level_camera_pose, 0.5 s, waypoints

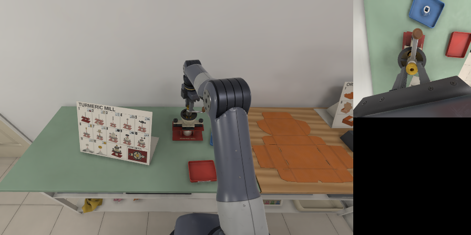R 68 549 619, 0 100 0, 42 0 -91, 29. Base. Camera 781, 0 71 70, 100 0 0
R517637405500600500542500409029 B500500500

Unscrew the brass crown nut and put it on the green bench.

R517637405500600500600500504015
